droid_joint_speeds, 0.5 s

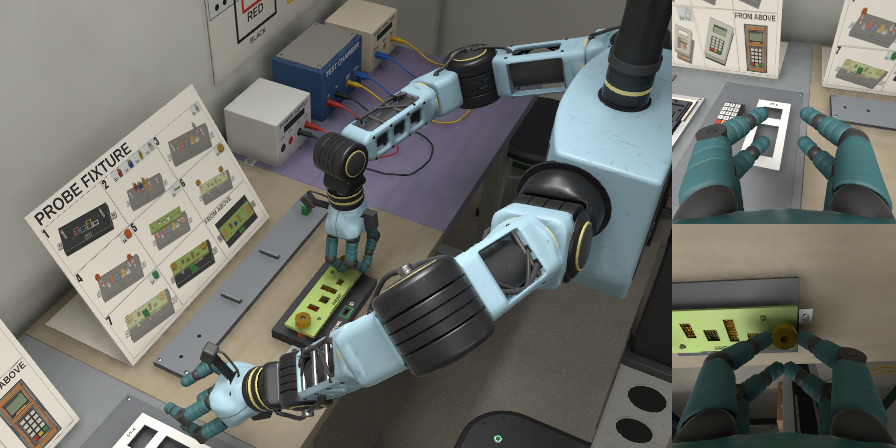R joints 71 -2 -88 73 79 -89 166, 408 86 66, -14 0 -99, -3 -100 0, 22, tips 18 -19 131, 19 20 131, -19 6 127, -19 -7 127. L joints -10 115 -41 119 150 30 53, 459 491 111, 80 15 -58, 18 -98 0, 32, tips 19 24 131, 19 -24 131, -19 -24 131, -19 24 131. Torso joints 710. Base. Camera -65 999 1080, 36 -65 -67, -87 -49 0

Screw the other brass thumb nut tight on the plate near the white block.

[0.12, -0.06, -0.15, -0.05, 0.02, -0.07, -1.58, 0.71, 0.002, -0.010, 0.001, 0.000, 0.009, 0.001, 0.000, 0.032, 0.007, 0.000, -0.032, 0.007, 0.00, 0.00, 0.00, 0.00, 0.00, 0.00, 0.00, 0.71, 0.000, 0.000, 0.000, 0.000, 0.000, 0.000, 0.000, 0.000, 0.000, 0.000, 0.000, 0.000, -0.001, 0.000, 0.000, 0.000]
